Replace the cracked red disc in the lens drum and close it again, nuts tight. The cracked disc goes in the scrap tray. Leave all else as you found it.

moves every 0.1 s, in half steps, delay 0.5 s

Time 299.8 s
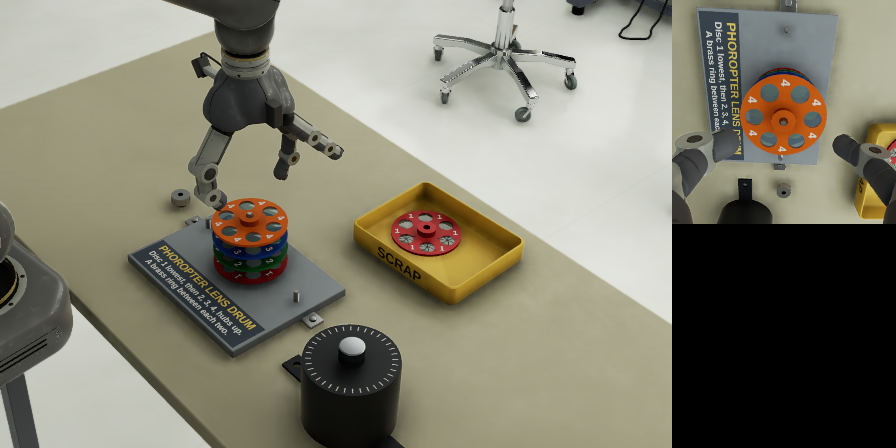C540 R479728547500600500576500564117t500430679i530622659m500571680r470625657e395622510

R510498483t500511500m500488500
R513498475t500510499m500488500
R516498467t500509499i500503497m500490499
R521498456t500508499m500489499
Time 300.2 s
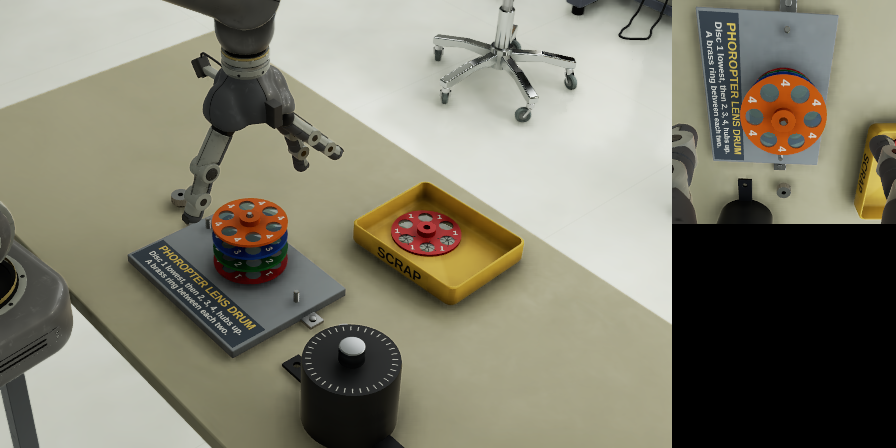C540 R479728547500600500576500564152t500408676i530622659m500590678r470625657e395622510

R526498448t500508500m500489500
R528496443t500507500m500488500
R530496437t500507500m500487501
R532496437t500507500m500488500
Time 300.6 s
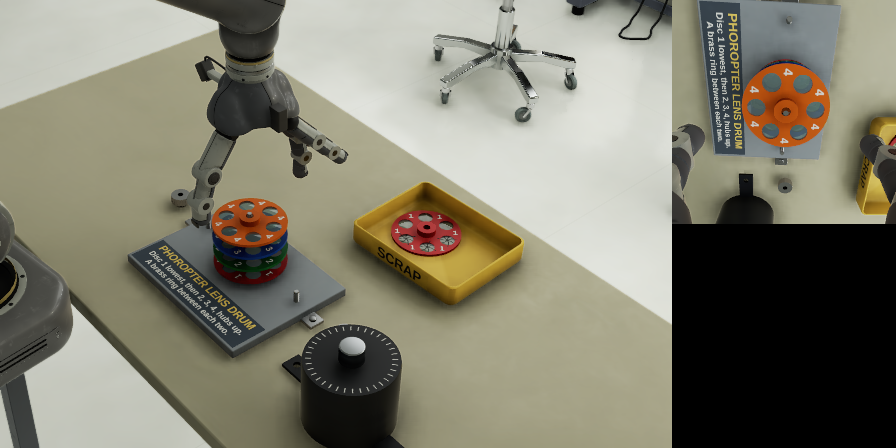C540 R481728542500600500576500565136t500418676i530621660m500578678r470625657e395622510

R533498436t500508500m500488500
R532498437t500508500m500489500
R531496435t500509500m500488500
R531496435t500509500m500488500
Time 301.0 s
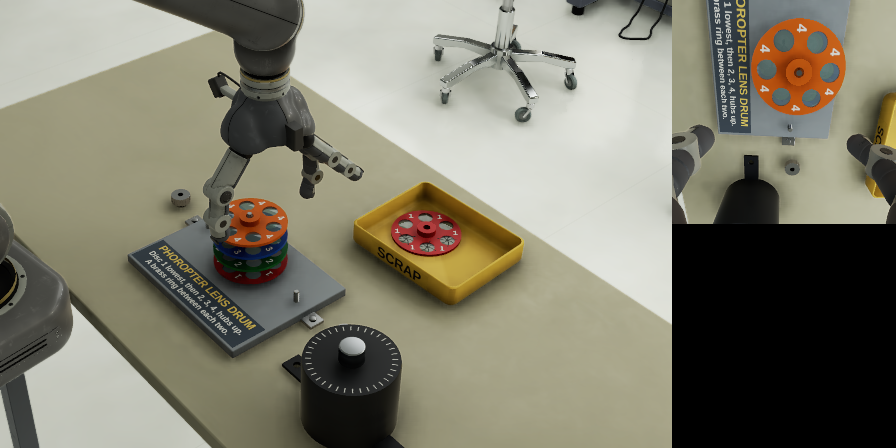C540 R487727530500600501576500564114t500427676i530621661m500564678r470625657e398622510

R532496437t500510500m500488500
R532496437t500510500m500488500
R532498437t500510500m500495500
R532498437t500509500m500495500
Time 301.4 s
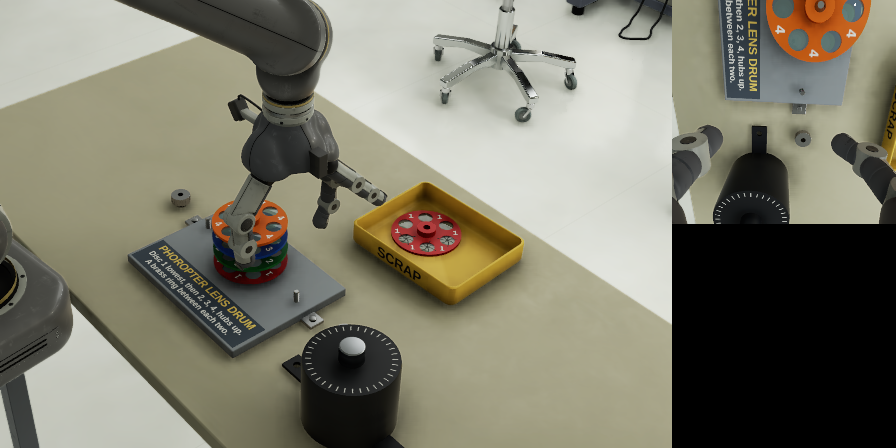C540 R494726516500600501576500565092t500435676i530621661m500550678r470625657e403622511

R532496437t500511500m500496500
R529498440t500512500
R526500448t500512500
R522500456t500504499m500498499
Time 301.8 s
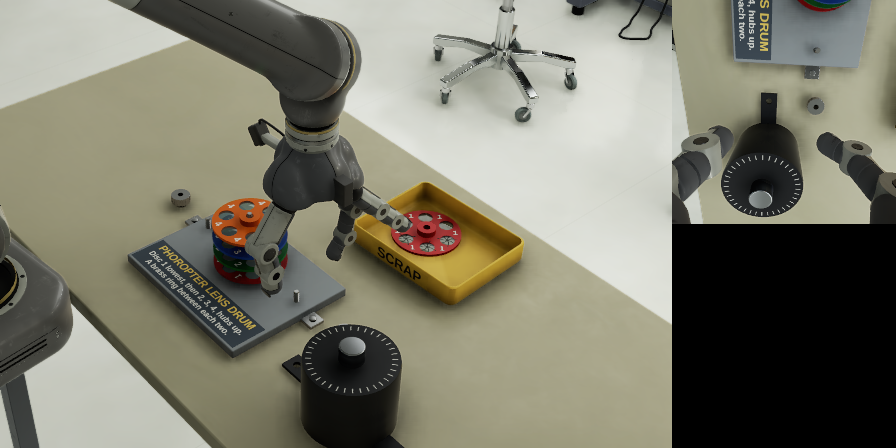C540 R502725501500600501576500565068t500445676i530621661m500537678r470625657e410623513

R518502462t500504499i500503497m500492498r500499501
R514504472t500504500i500504496m500499500r500500499
R510502483t500505499i500503497m500495499r500499500
R503502492t500512497i500501499m500487496r500497503
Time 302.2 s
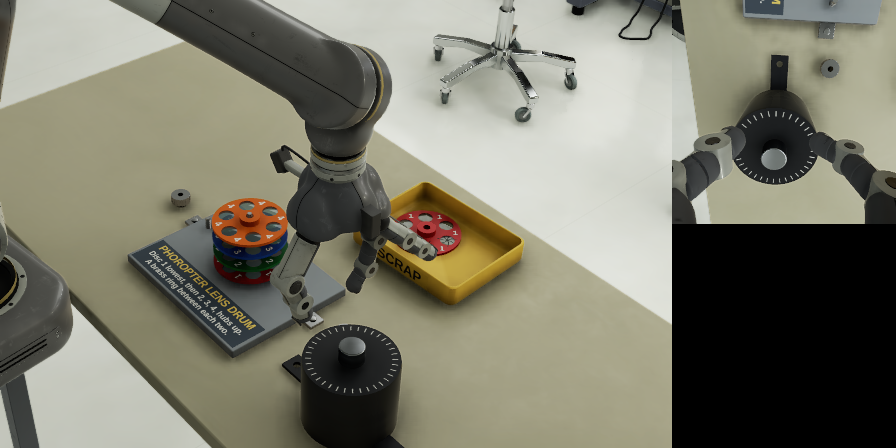C540 R508725488500600501576500565053t500457677i530621661m500532678r470625657e419626513

R501500497t500501500i500505496m500501500r500503497
R500500500t500501501m500506502
Ri500505496
Ri500504496
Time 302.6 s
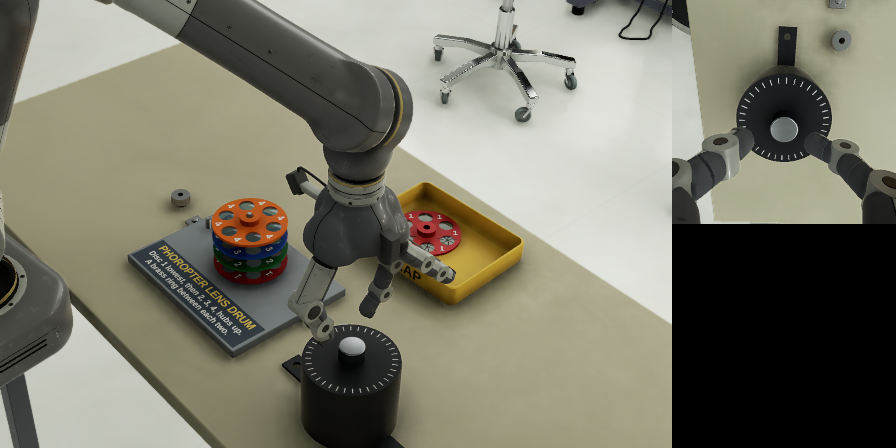C540 R512726480500600500576500564043t500462676i530620661m500528677r470623659e424627513

R500508500m500502500
R501518502
R502532504i500501499
R502542504
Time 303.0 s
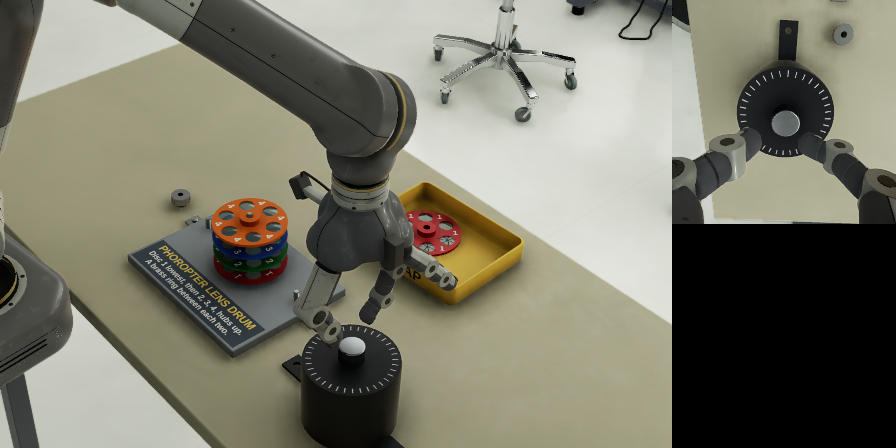C540 R513726479500600500576500564038t500466676i530622660m500528678r470623658e424627513

R501536502
R500522500
R500510500
hold
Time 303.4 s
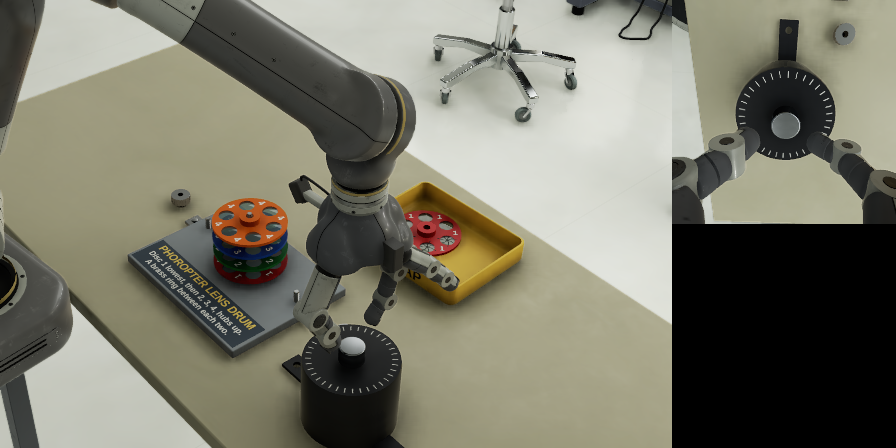C540 R513729479500600500577500564042t500466676i530625657m500531678r470625657e426628513

hold
hold
R497502499t500506500m500495500
hold
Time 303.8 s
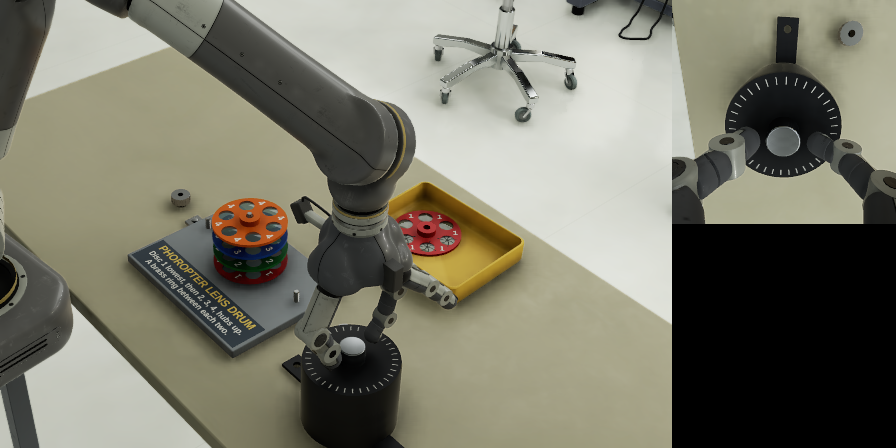C540 R513735480500600500576500564042t500466676i530625657m500531678r470625657e428629514

Rm500495500
R500500500t500506500m500495500
Rt500506500m500495500
Rt500506500m500495500
Rt500505498i500499501m500493498r500499501
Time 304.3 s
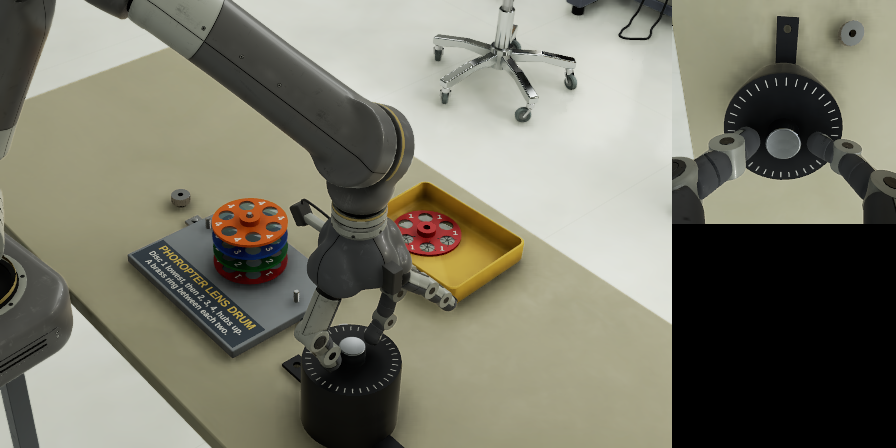C540 R513736480500600500576500564038t500468676i530625657m500529678r470625657e428629514

Rt500513495i500494505m500480492r500494505
R500498500t500521491i500493506m500467485r500493506
R500494500t500523490i500493506m500465483r500492506
R498484501t500524490i500492506m500464483r500492506
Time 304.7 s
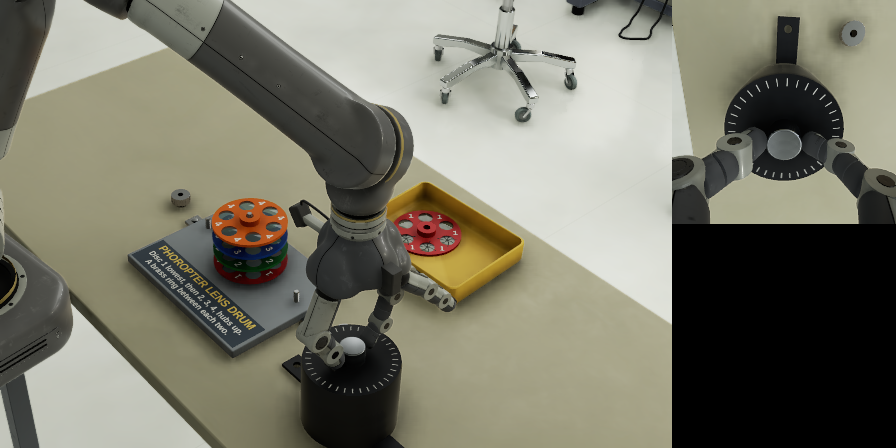C540 R513736480500600500576500564028t500474677i530625657m500525679r470625657e428629514

R498474505i500492506r500492506
R493460518i500492506r500492505
R484446533i500492505r500492505
R472440551i500492505r500492505
R467440564i500492505r500492505
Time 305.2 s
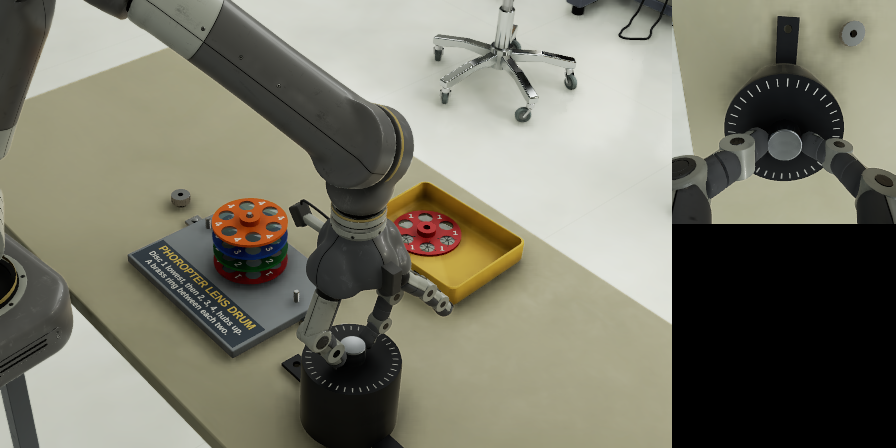C540 R513735480500600500576500564025t500476675i530618662m500524678r470617663e427628514

R465440571i500492505r500492505
R463440572i500493504r500491504
R463442572
R462448575r500495502
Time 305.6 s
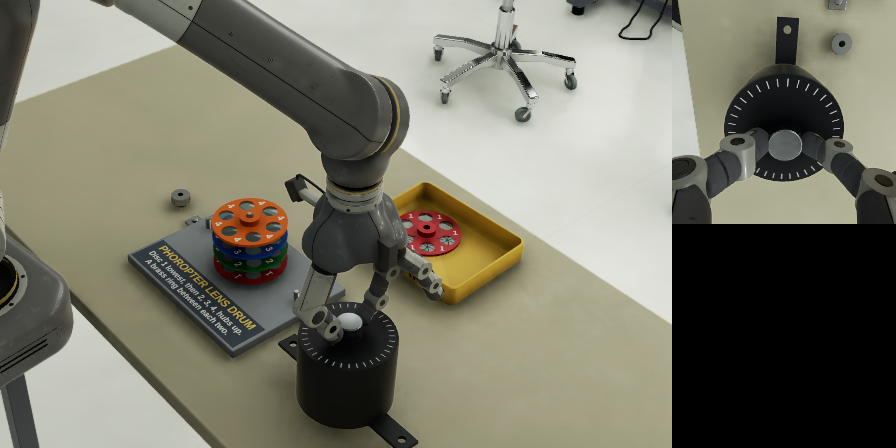C540 R510726485500600500577500564025t500476675i530608669m500524678r470608669e418625513

R461460582
R458472585
R455486589
R455494589
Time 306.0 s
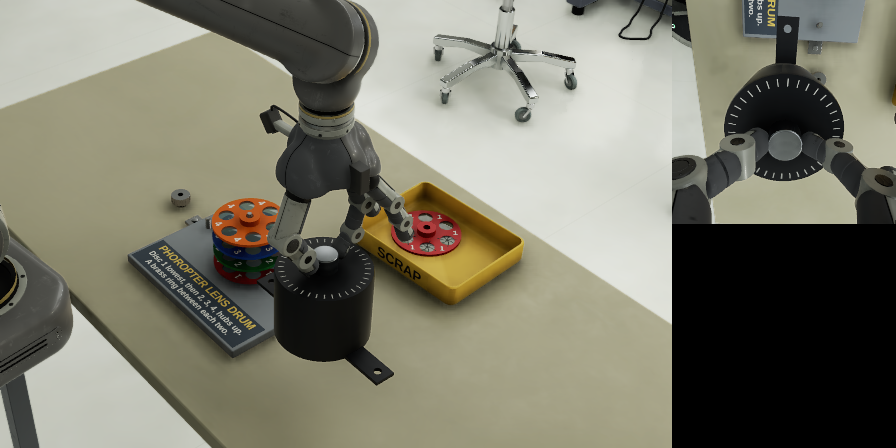C540 R502712501501600500577499564025t500476675i530600675m500524678r470598675e404622511

R455498589
R458500585
R462504575
R468508563
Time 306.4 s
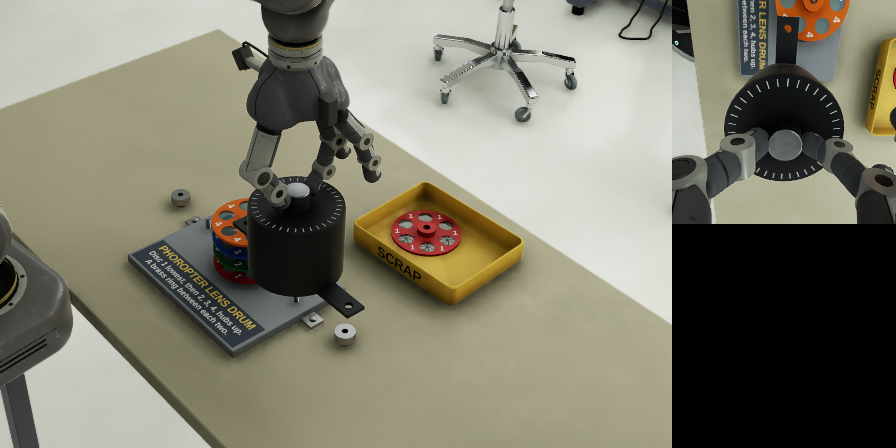C540 R493705519501600500577500564025t500476675i530599675m500524678r470595676e394622507

R479512542
R488514523
R495510509
hold
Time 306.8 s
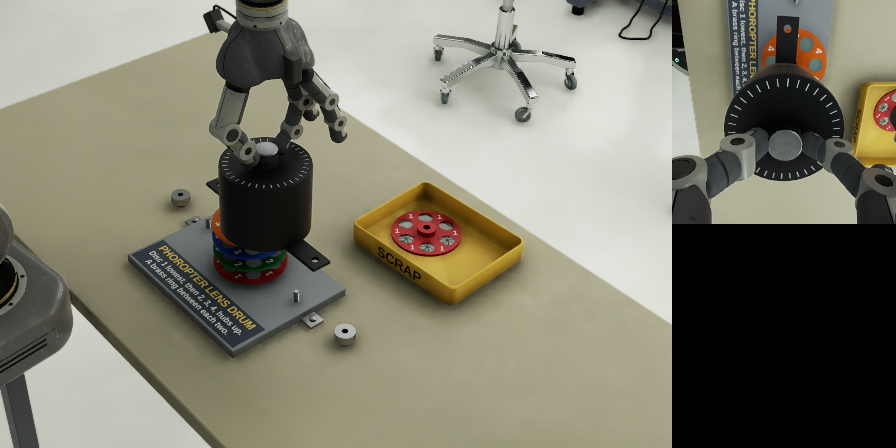C540 R483705538500600500576500564025t500476675i530599675m500524678r470595676e390622506

hold
hold
R502502499
R503508501500498500500
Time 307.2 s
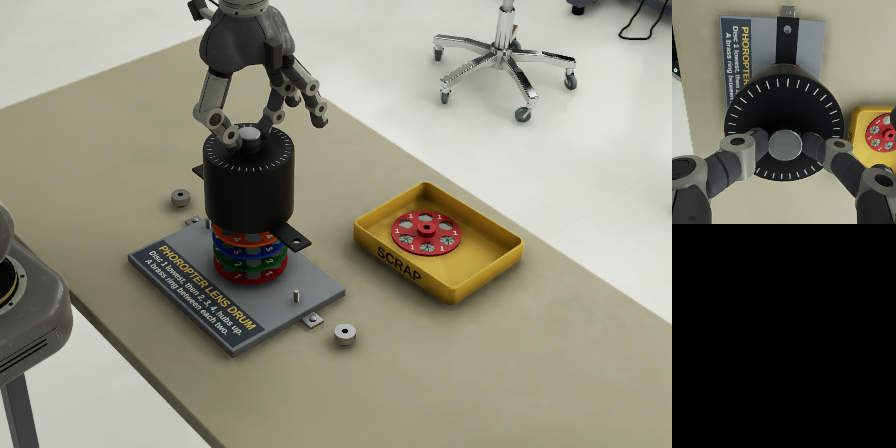C540 R479708547500600500576500564025t500476675i530599675m500524678r470595676e390622506

R503516501
R500522500
R499534498
R500548500
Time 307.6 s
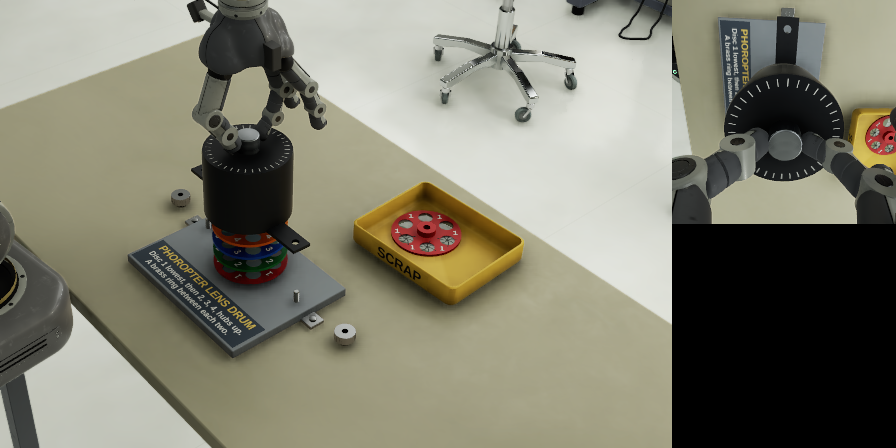C540 R479708547500600500576500564025t500476675i530599675m500524678r470595676e390622506

R500554500
R500552500
R500542500
R498532501
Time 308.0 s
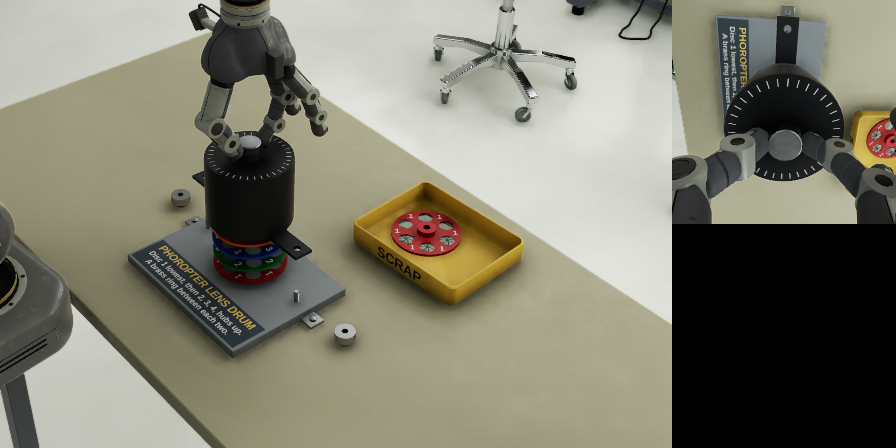C540 R479712547500600500576500565025t500476675i530599675m500524678r470595676e391622507

R500524500
R499522498
R500518500
R500514500
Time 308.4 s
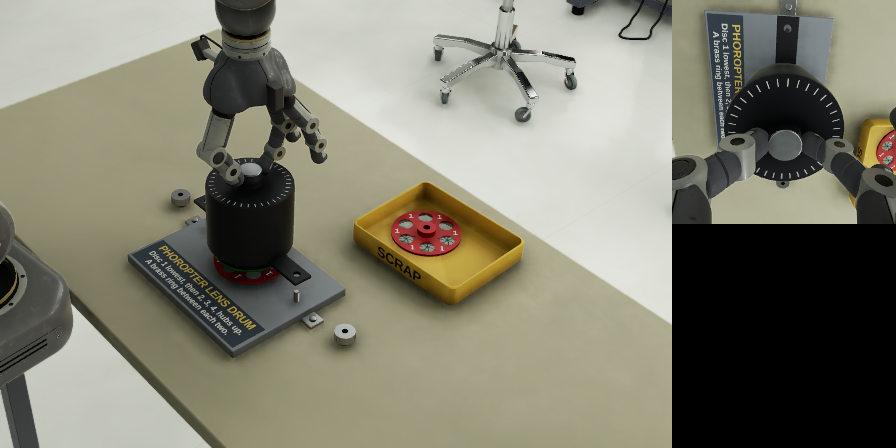C540 R479724547500600500576500565025t500476675i530598675m500524678r470595676e394622510

R500508500
hold
hold
R500502500t500517494i500499500m500472489
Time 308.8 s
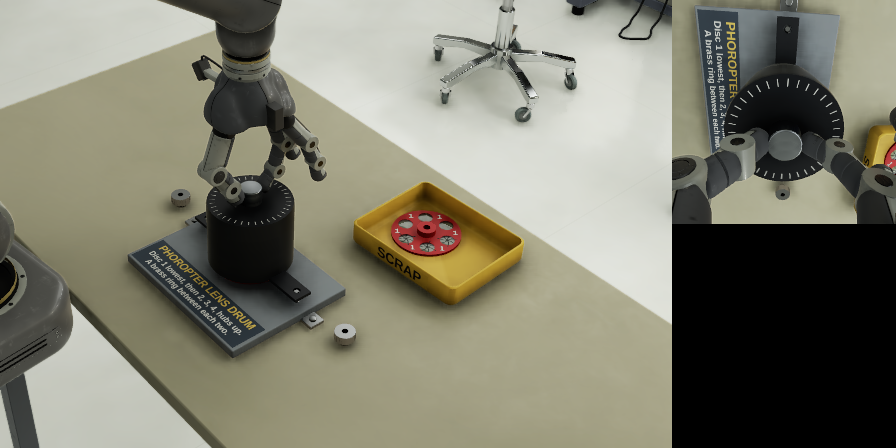C540 R479730547500600500576500565025t500476675i530598675m500524678r470595676e396622511

R500504500t500506498m500490497
Rt500499500i500501500m500501500
Rt500498500i500501500m500502500
Rt500497500m500503500
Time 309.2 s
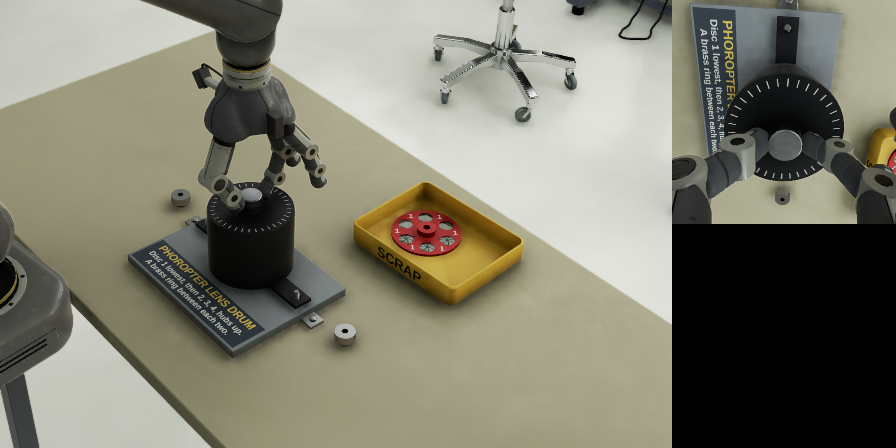C540 R479732547500600500576500565025t500476675i530598675m500524678r470595676e397622511

R500498500t500497500m500504500
R500488500
R498474501m500502500
R495456504t500498500i500512492r500514493
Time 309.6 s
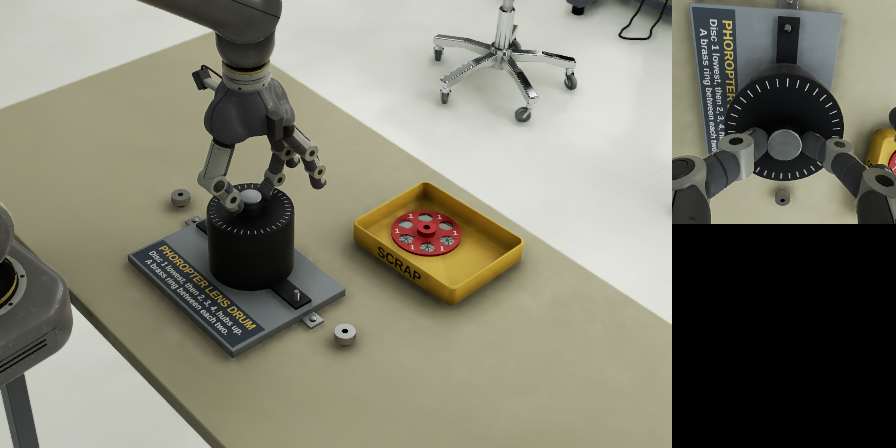C540 R479733547500600500576500565029t500473676i530599675m500526678r470595676e397622511

R489448511i500519488r500517491
R477464532t500498500i500520487r500519488
R463488551i500515489m500501500r500516489
R452514566i500508493r500513490
R444536572i500505495r500510492
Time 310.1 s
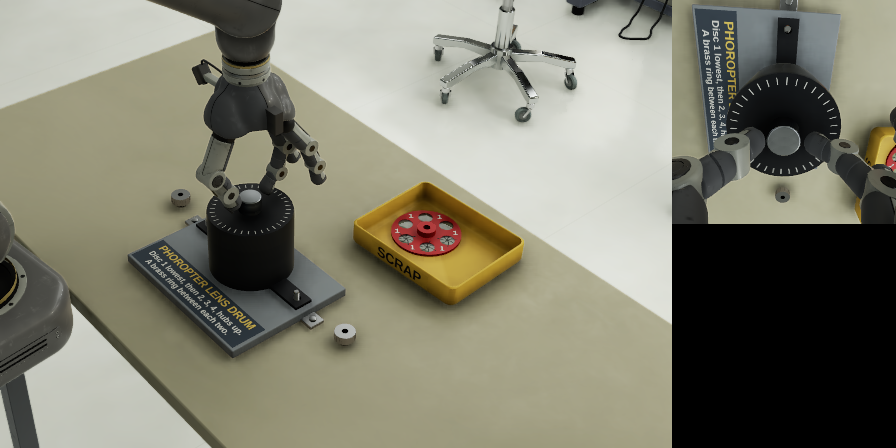C540 R479728547500600500576500565035t500470676i530599675m500529678r470595676e394622510

R446554571500502500500i500505496
R449566565i500503497
R453572563r500502499
R452572562i500505496
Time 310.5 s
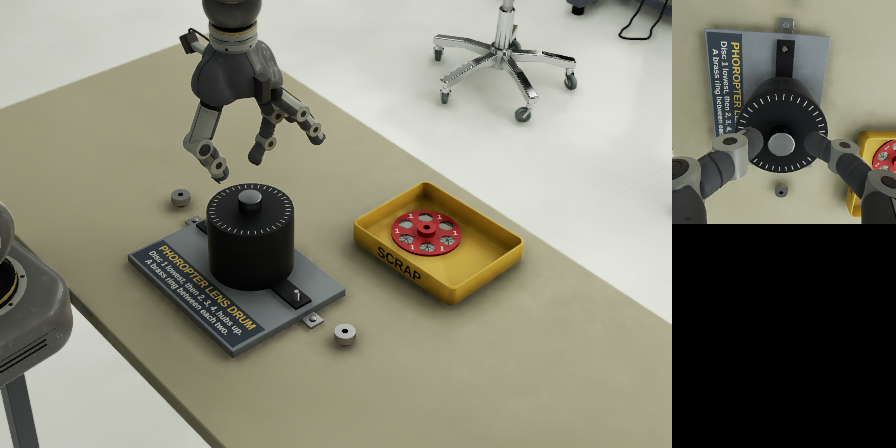C540 R473722555500600500576500565037t500469676i530620661m500529678r470617663e391622508

R455568558i500503497
R463560551503500501500
R475544533i500505496
R484528520i500503497
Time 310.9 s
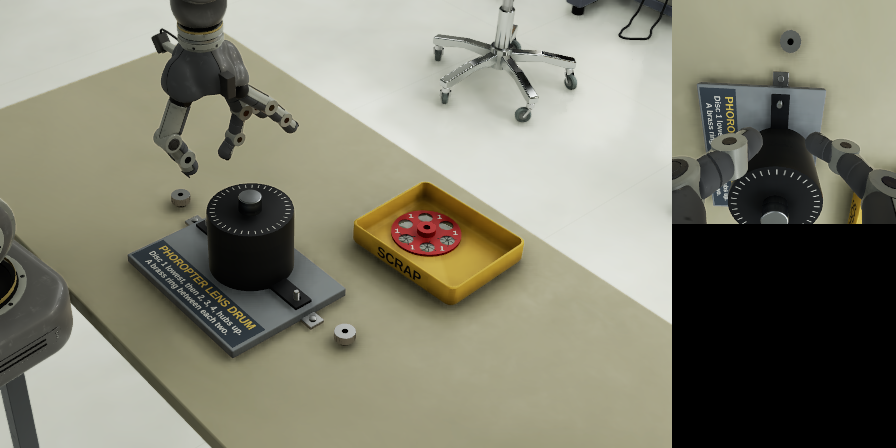C540 R461735571500600499577500564038t500468676i530620661m500530678r470624657e395622514

R492512508i500503497
Ri500505496
Ri500503497
R502500499i500503497
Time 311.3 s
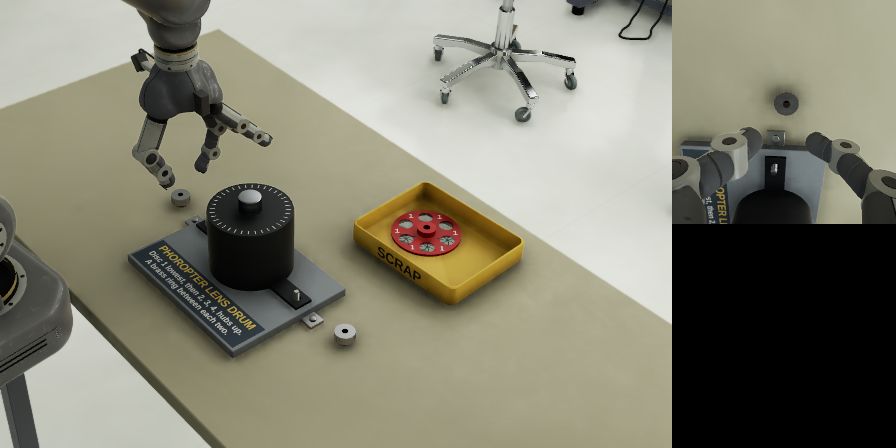C540 R452750583500600499577501564038t500468676i530618663m500530678r470625657e401623522

Ri500505496
Ri500505496
R500502500i500505496
R500510500i500505496
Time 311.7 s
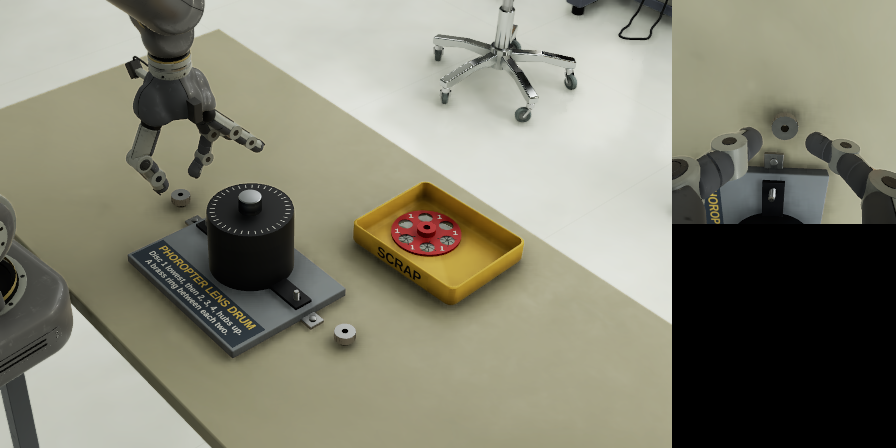C540 R450752584500600500577500564038t500468676i530619662m500530678r470625657e401623523

R500522500
R502534499
R502534499i500502498
R500524500
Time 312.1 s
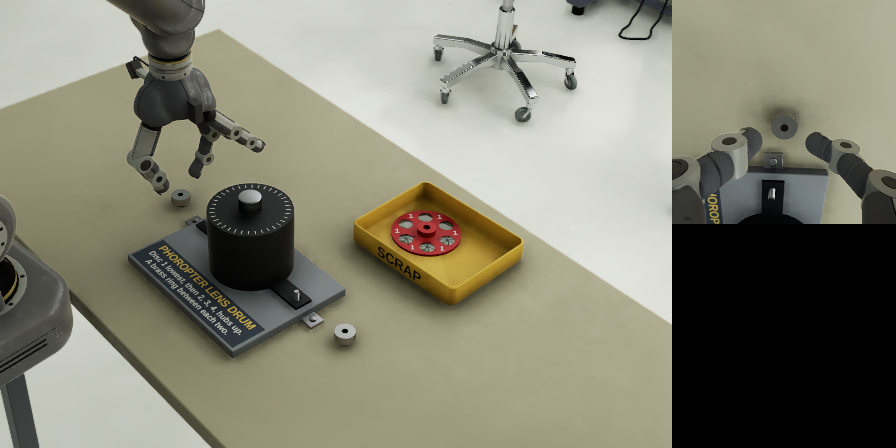C540 R450752584500600500577500564038t500468676i530621660m500530678r470625657e402623523

R500512500i500503497
R500504500
hold
R500500500
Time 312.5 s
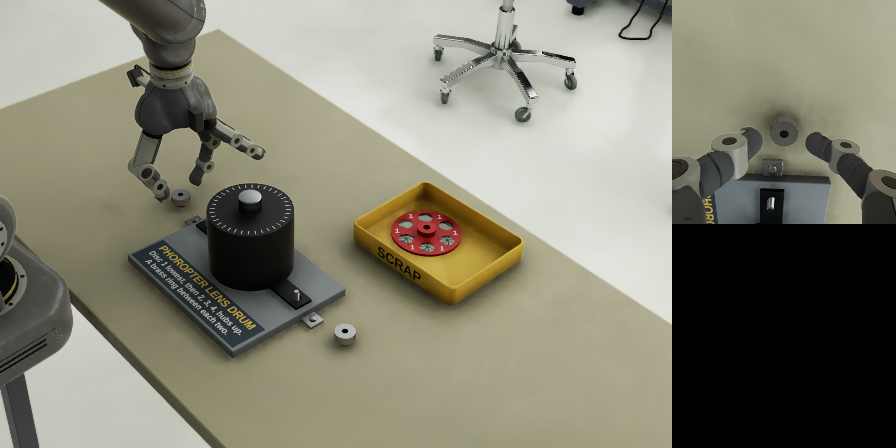C540 R450758584500600500577500564038t500468676i530623659m500530678r470625657e405624526

hold
R500502500t500505500i500502498m500495500
R500504500
Rt500505500m500495500
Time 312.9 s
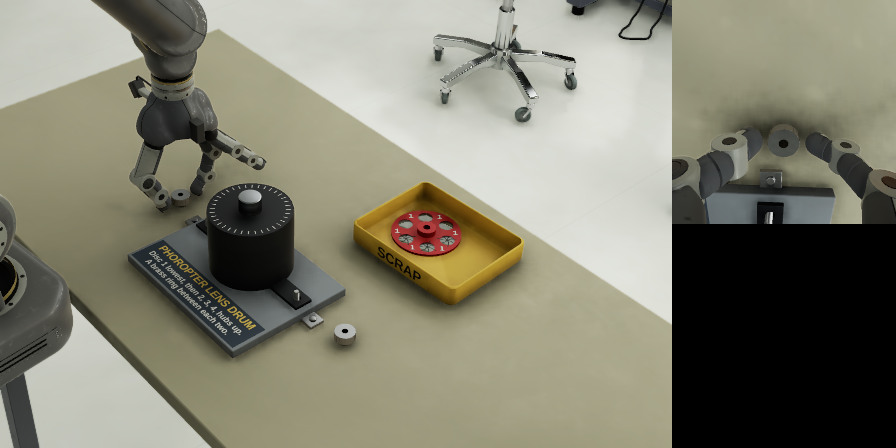C540 R450760584500600500577500564038t500468676i530622659m500530678r470625657e405624527

Rt500505500i500503497m500495500
Rt500505500m500495500
Rt500505500m500495500
Rt500501500m500499500
R500496500t500505498i500502498m500492497r500498502
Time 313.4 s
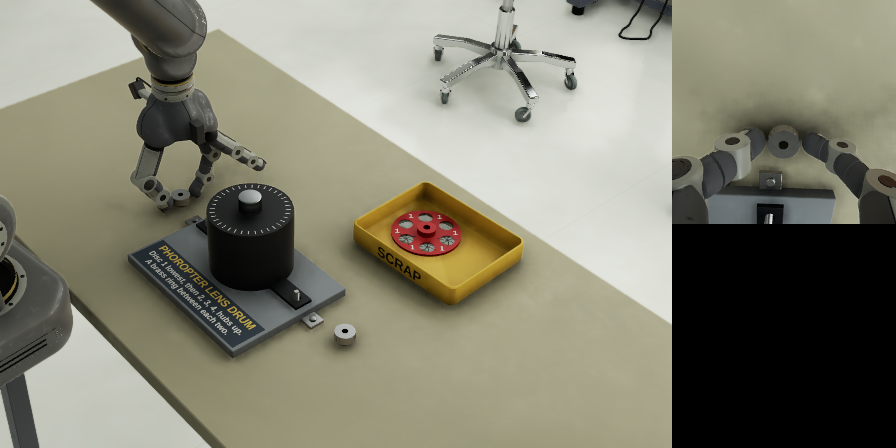C540 R450761584500600500577500564030t500472676i530621660m500525678r470625657e406624528

R500488500t500509496i500498501m500486494r500494505
R500478500t500512496i500494505m500482493r500491508
R502468495t500511496i500493505r500491507
R508456488t500511496i500494504m500482494r500492506
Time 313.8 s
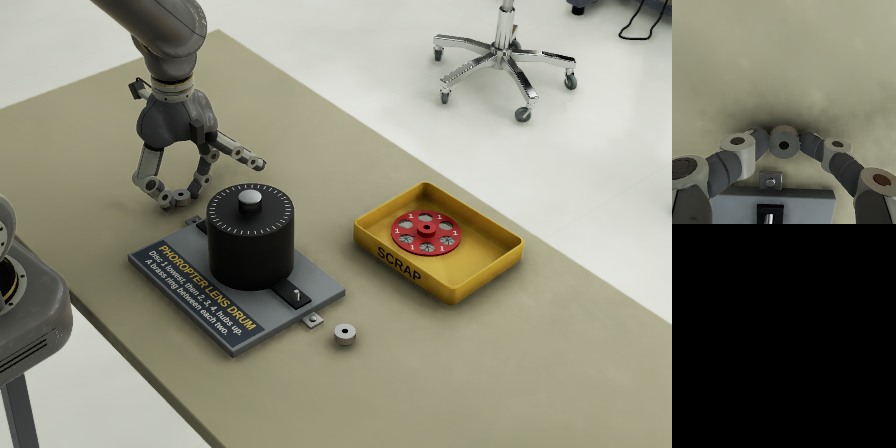C540 R450761584500600500577500564024t500475676i530621660m500523679r470625657e406624528

R520452470i500495503r500492506
R534456446i500493505r500492505
R542472436i500492505r500492505
R542492436
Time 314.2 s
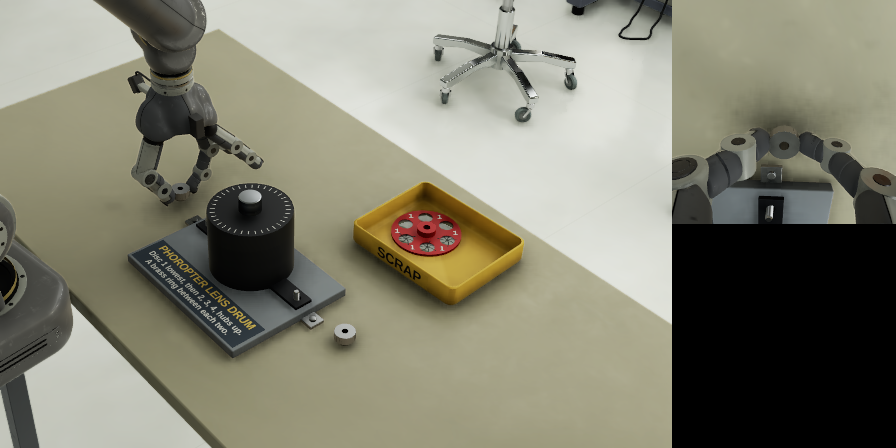C540 R451756584500600500577500564022t500477676i530614666m500522678r470617663e403623525

R532508452i500499501r500493504
R520516470i500499500r500493504
R509514485
Ri500499500r500496502
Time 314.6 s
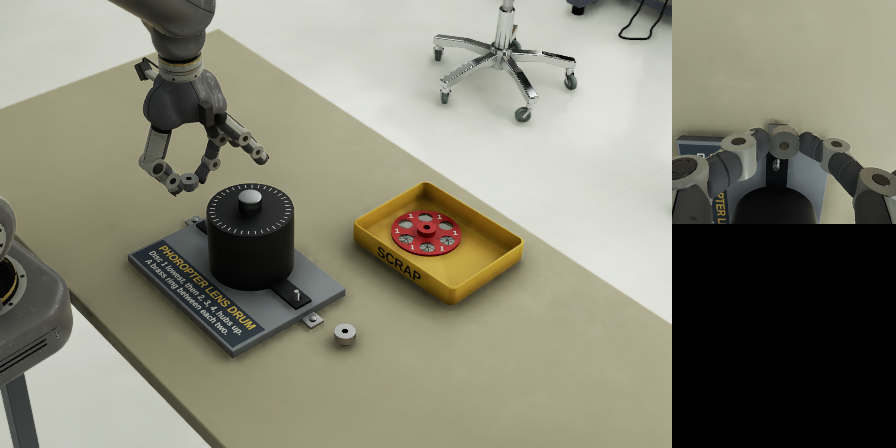C540 R457747574500600501577500564022t500477675i530607671m500522678r470607670e398622517

R500502500i500497501
Ri500496502r500498501
R500500500
R500502500i500495502r500498501
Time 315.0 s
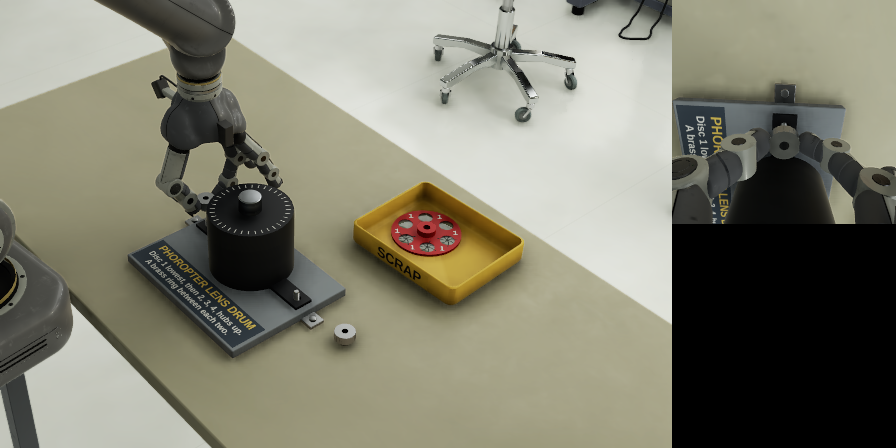C540 R462750566500600500577500564022t500477675i530603673m500522678r470600674e400622517

R500510500
R500514500
R500514500i500498501
R500512500
